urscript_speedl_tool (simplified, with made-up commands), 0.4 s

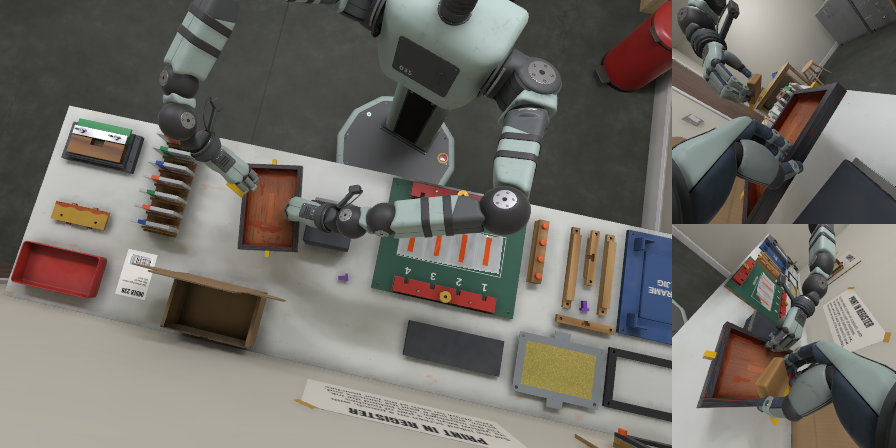R -206 896 258, 2 100 -3, 79 -3 -62, 44, tips 13 10 105, 17 67 105, 4 67 105, -11 58 101. L -91 983 195, -27 96 8, 91 28 -30, 6, tips 14 -26 104, 17 -46 105, 3 -43 106, -11 -40 103. Base. Camera 1097, 1 99 16, 100 -1 0

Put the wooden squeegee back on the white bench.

right: speedl(in_tool([0.000, 0.000, 0.000, 0.00, 0.00, 0.00]), a=5)
right: rq_move(165)
right: set_thumb([0.000, 0.000, 0.000])
right: set_index([0.000, 0.000, 0.000])
right: set_middle([0.000, 0.000, 0.000])
right: set_ring([0.000, 0.003, 0.000])
left: speedl(in_tool([-0.040, -0.038, 0.077, 0.00, 0.00, 0.00]), a=5)
left: rq_move(255)
left: set_thumb([0.000, 0.000, 0.000])
left: set_index([-0.001, 0.006, -0.004])
left: set_middle([0.000, 0.003, -0.003])
left: set_ring([0.000, 0.000, 0.000])
set_base([0.000, 0.000, 0.000])
